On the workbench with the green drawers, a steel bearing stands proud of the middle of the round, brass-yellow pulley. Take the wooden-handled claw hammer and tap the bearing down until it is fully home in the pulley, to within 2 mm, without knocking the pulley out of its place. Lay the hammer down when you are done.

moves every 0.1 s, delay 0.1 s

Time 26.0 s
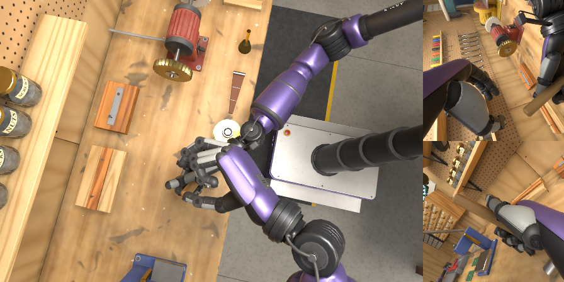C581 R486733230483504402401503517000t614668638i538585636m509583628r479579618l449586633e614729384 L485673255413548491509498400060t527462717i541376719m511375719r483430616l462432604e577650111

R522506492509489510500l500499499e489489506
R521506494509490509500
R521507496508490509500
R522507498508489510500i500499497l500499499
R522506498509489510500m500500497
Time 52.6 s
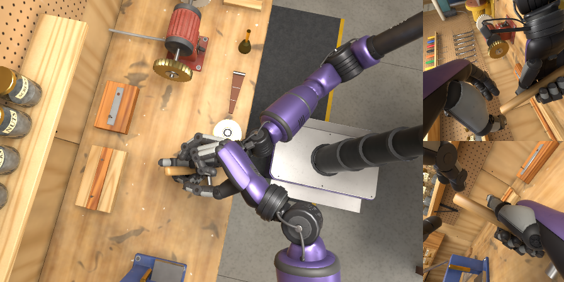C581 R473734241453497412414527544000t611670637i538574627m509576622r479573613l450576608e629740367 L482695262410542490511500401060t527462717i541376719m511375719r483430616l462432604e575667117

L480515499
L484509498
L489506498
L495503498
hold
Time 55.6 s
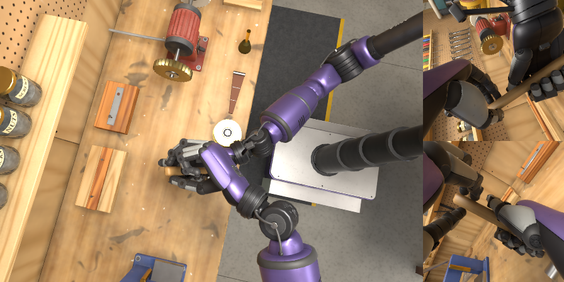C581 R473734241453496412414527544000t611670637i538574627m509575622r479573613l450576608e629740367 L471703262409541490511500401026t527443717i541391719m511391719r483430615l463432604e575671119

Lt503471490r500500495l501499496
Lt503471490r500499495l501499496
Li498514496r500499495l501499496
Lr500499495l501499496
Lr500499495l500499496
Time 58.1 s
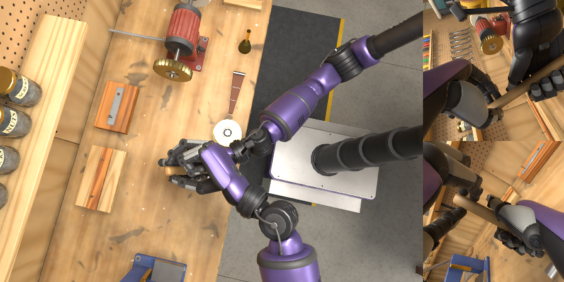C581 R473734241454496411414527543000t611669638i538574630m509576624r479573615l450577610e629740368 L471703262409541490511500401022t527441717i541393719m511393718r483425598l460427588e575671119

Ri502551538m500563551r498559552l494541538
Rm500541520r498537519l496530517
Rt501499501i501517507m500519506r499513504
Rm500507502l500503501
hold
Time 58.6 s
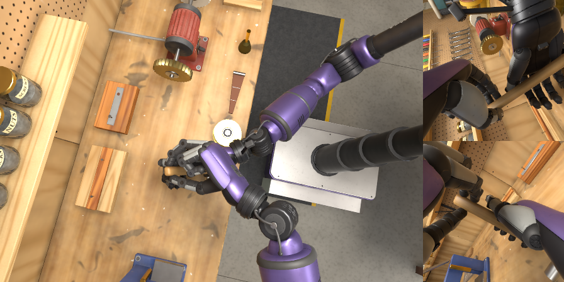C581 R473734241454496411414526543000t612668639i540635682m509644694r477635685l445619659e629740368 L471703262409541490511500401022t526441717i541393719m511393718r483425598l460427588e575670119

hold
R502497500500501500500e490493501
R502492501499501499500e486491506
R502486505e480488516
R503484512e475485528
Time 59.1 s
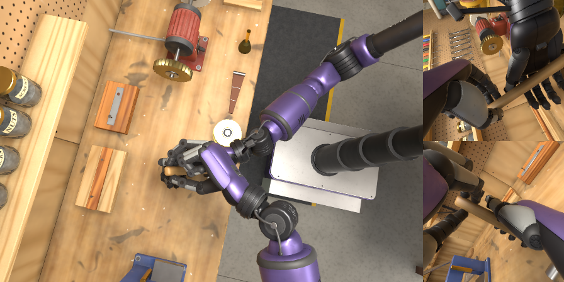C581 R473732242453495412414527544000t613667640i541640684m509647695r477637685l445620659e628740369 L471703262409541490511500401022t526441717i541393719m511393718r483425598l460427588e575670119

R502486523e478486536
R503491529e491493531
R503495527e500500520
R502497520
R501499510
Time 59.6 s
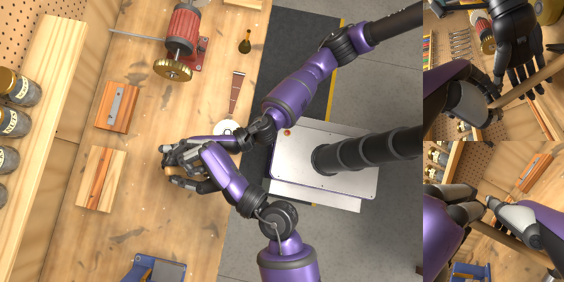C581 R474726253452496412415528545000t613667640i541640684m509647695r477637685l445620659e625738383 L471703262409541490511500401022t526441717i541393719m511393718r483425598l460427588e575670119

R500500504
R501501500500500501500
R502501500
R502500502
R500500513
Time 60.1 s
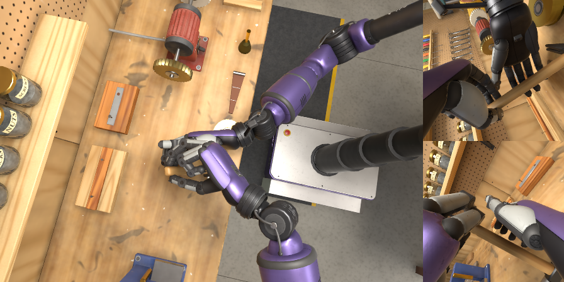C581 R474725255453496412414527544000t613667640i541640684m509647695r477637685l445620659e626739385 L471703262409541490511500401022t526441717i541393719m511393718r483425598l460427588e575671119

R499499527
R498498541e492489538
R497495549e491486546
R496492552e491483549
R499490550e492482548 L503500500500500501500
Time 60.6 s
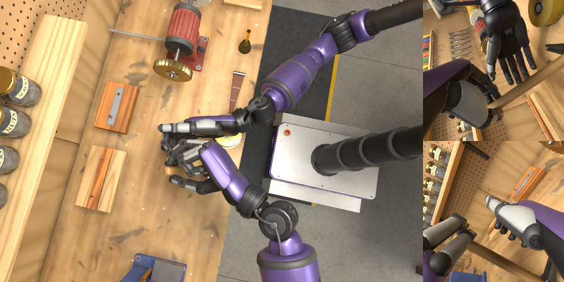C581 R473724269452496412415528545000t613667640i541640684m509647695r477637685l445620659e627737399 L471703262409541490511500401022t526441717i541393719m511393718r483425598l460427588e575670119

R510487541499497500500e501488541 L508497501500499503500
R523486531498496500500e511496533 L514493502499497506500
R531487519497495500500e515501524 L519489503498494510500
R529488512497495500500 L518486506498492513500
R523491506497496500500 L508486509497488512500
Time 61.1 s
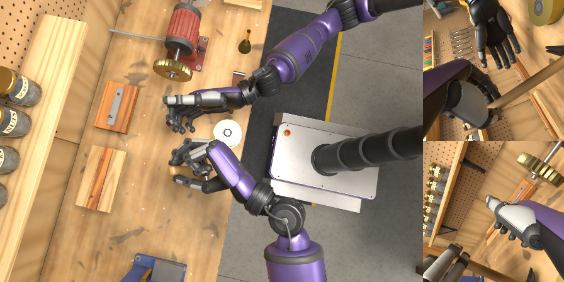C581 R478718290455496411414530542000t613667640i541640684m509647695r477637685l445620659e633735420 L475701262407536488513500401022t527441717i541392719m511393718r483425598l460427588e575675120

R516495504497497501500 L495486511497484509500
R509498501 L484488513498481505500
R504500500 L477491514498480503500
L471494515499481502500e466515571
L467497514499482501500e471509569
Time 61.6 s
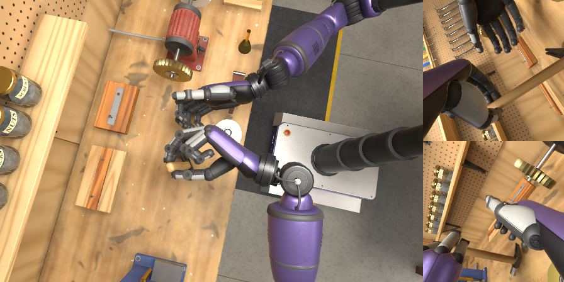C581 R487715293458493409413532537000t613667640i541640684m509647695r477637685l445620659e637735425 L471694266410520460540500409022t528441717i540392719m511393718r483425598l460427588e563689145

L465499512500482500500e475506565
L464502509502483499500e480503560
L463505504504484497500e485501552
L462506499505485496500t501472491m500512496l502500500e488499546
L463508496506486496500e490497541
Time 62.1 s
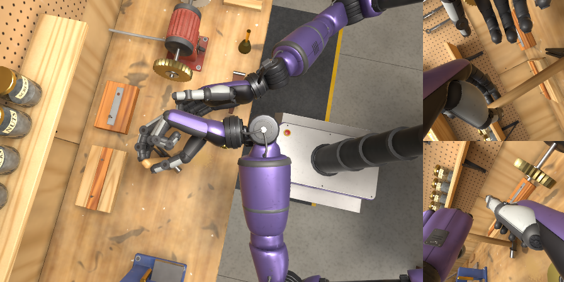C581 R487715293459492409413532537000t613667640i541640684m509647695r477637685l445620659e637735425 L453696268430523432570499428022t528441717i540392719m511393718r483425598l460427588e551693178

L465509494507487496500e492496536
L470508487509489496500e495496524
L476509479512491495500e498498512
L479513473514492495500e499499505
L480516471514492494500t505471490
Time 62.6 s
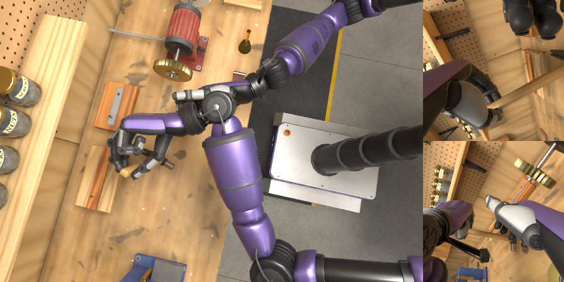C581 R487715293459492409413532537000t613667640i541640684m509647695r477637685l445620659e637735425 L436701262455539419587499451022t525441717i540394718m511393718r483425598l462427588e547690196

L485519471514493494500
L491521469515493495500
L495523467516494496500t509471490i499512496m499514494
L495524465516494496500
L496525466516494496500
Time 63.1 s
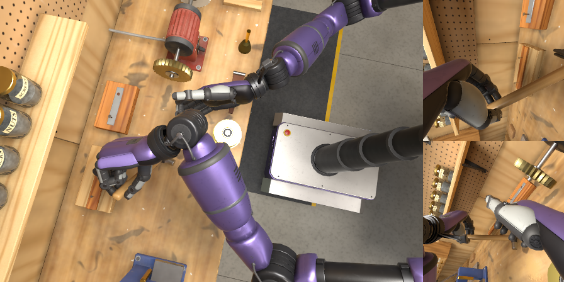C581 R487715293459492409413532537000t613667640i541640684m509647695r477637685l445620659e637735425 L429711246474564428594499465022t522441717i540395718m512392719r483425598l462427588e548692190

L498527467515494496500t510470490e508509484
L499528468515494497500e509509483
L499529467516494497500
L499531470516495497500
L499534472516496497500t511470490m498515494
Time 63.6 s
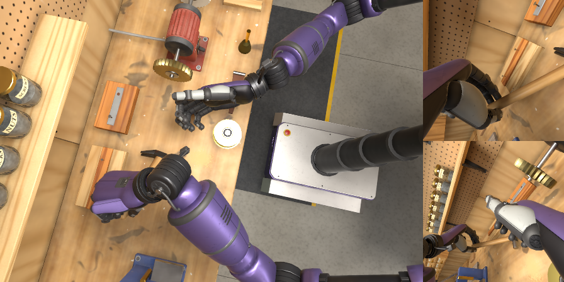C581 R487715293459492409413532537000t613667640i541640684m509647695r477637685l445620659e637735425 L428726230487585449597499475022t523441717i541395718m512392719r483425598l462427588e555699177

L500536475516497497500
L499536477516497498500
L499534481515497498500
L499532486514498499500
L499527490512498500500
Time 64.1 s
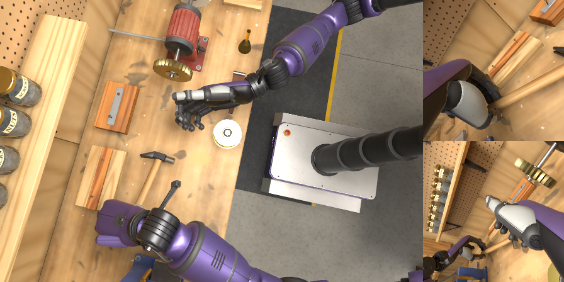C581 R487715293459492409413532537000t613667640i541640684m509647695r477637685l445620659e637735425 L428746219497597478598498478022t524441717i541395718m511392719r483425598l462427588e565707165

L499524492510498500500
L499520494508498500500t511470490m499515493
L500517495506498500500
L501512496504498500500
L501508497503498500500
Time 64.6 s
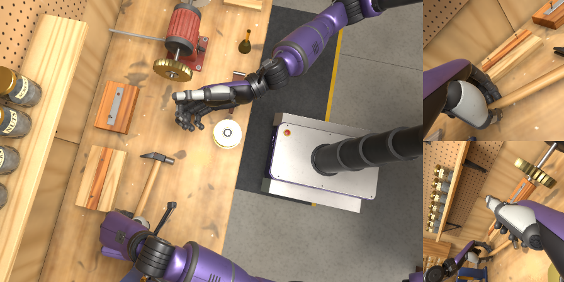C581 R487715293459492409413532537000t613667640i541640684m509647695r477637685l445620659e637735425 L427758217500600496598499478022t523441717i541395718m511392719r483425598l462427588e570712162

L500503499t512469489
hold
hold
hold
L501501499t506484496i499506498m499508497l500500501
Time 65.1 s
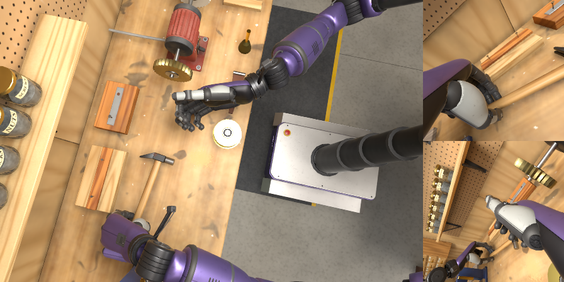C581 R487715293459492409413532537000t613667640i541640684m509647695r477637685l445620659e637735425 L427761216500600500598500478022t524441717i541395718m511392719r483425598l462427588e571713161

Lt499500500i500501500m500501500l500500501
L501501499500499500500t500501500i500498500m500499500l501500500
Lt500502500i500497500m500497500l501500500
L502500500t501503500i500496500m500496500
Lt501509500i500492501m500492500r500501503l500501503
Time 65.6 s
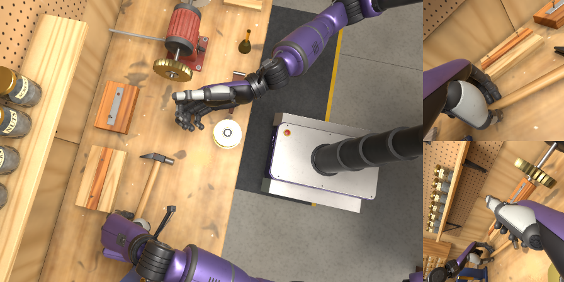C581 R487715293459492409413532537000t613667640i541640684m509647695r477637685l445620659e637735425 L427762216500600500598500479026t523444718i541393718m511390719r483425598l461427589e571713161

Lt502517500i500484501m500486500r500500506l500501506
Lt502514500m500489500r500502506l501502506
Lr500504511l502503509
Lr500503509l502503507
Lr499499506l500499505
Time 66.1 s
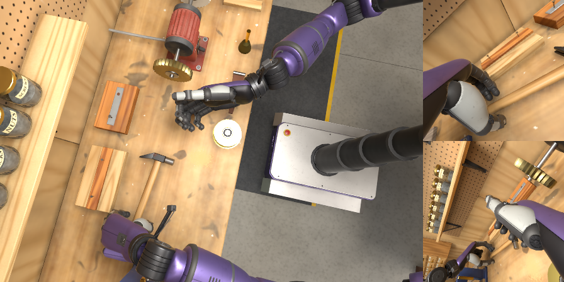C581 R487715293459492409413532537000t613667640i541640684m509647695r477637685l445620659e637735425 L427762216500600500598500479059t526461718i541376719m511376719r483426605l461429595e571713162

Lr500500504l501500503
R505499500 L501495500
R511495501 L501485500501501500500
R519490501499500500500 L504473501501501501500r500501501l500501501
R527484500499500500500e502497509 L508462501501501504500l500501501e493490497
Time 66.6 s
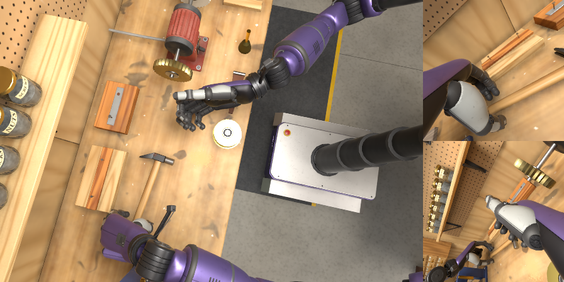C581 R489714294459492409413532537000t613667640i541640684m509647695r477637685l445620659e638735425 L427759216500600500598500479061t526462718i541376719m511375719r483429615l463431603e571713161

R531481498 L514460503502500508500
R532479498 L521464503503500512500
R530482497 L526472505503500514500
R526485497e500495510 L527476505503501514500
R520488497 L526478506504501513500
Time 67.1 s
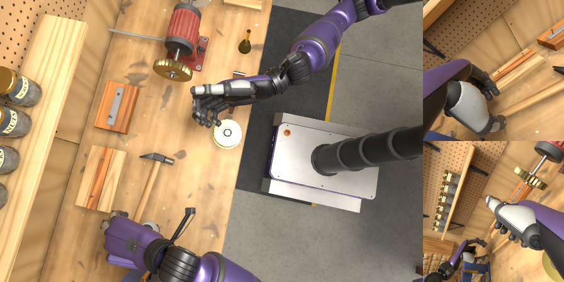C581 R503704295457493410414533539000t613667640i541640684m509647695r477637685l445620659e645737429 L434739218480598504596520479061t526462718i541376719m511375719r483430616l462432604e581717151

R515492498 L525479505504501513500
R510496498 L522482505503501511500
R506498499 L519485505502501509500
L514488504502500506500
L511492503501500504500
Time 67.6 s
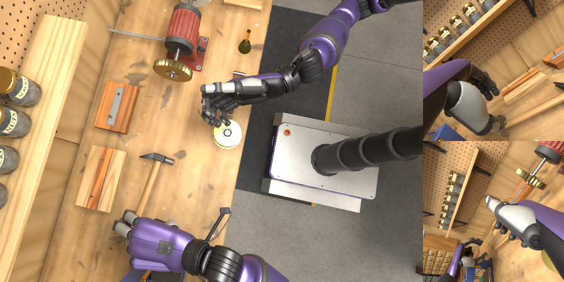C581 R510700294458492410413532537000t613667640i541640684m509647695r477637685l445620659e647737431 L444726221456589509587545480061t526462718i541376719m511375719r483430616l462432604e600726143

R501501499 L507495502501501502500
hold
L501501500500500500500
hold
hold
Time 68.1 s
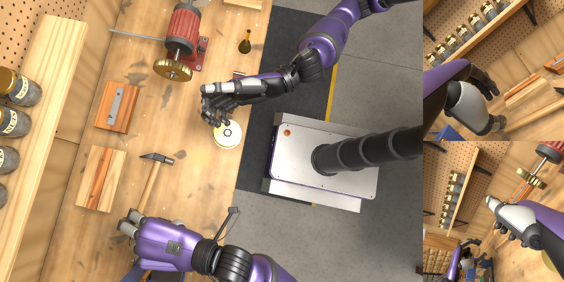C581 R510700294459492409413532537000t613667640i541640684m509647695r477637685l445620659e647737432 L447724222451587511584550481061t526462718i541376719m511375719r483430616l462432604e604728143

hold
hold
hold
hold
hold
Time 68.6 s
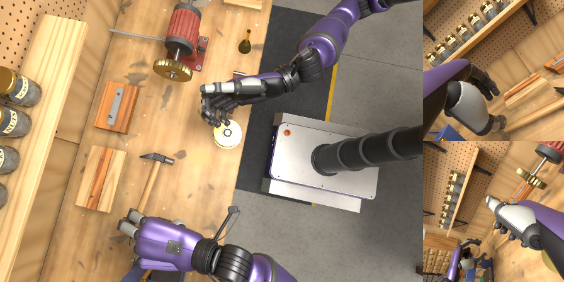C581 R510700294459492409413532537000t613667640i541640684m509647695r477637685l445620659e647737432 L447724222451587511584550481061t526462718i541376719m511375719r483430616l462432604e604728143

hold
hold
hold
hold
hold
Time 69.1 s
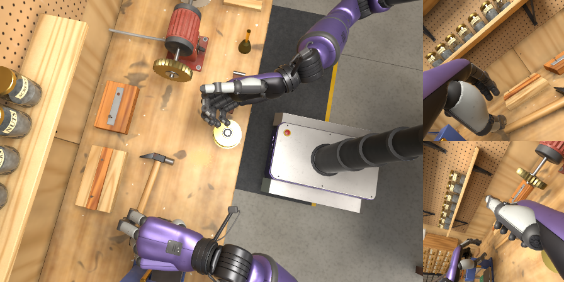C581 R510700294459492409413532537000t613667640i541640684m509647695r477637685l445620659e647737432 L447724222451587511584550481061t526462718i541376719m511375719r483430616l462432604e604728143

done
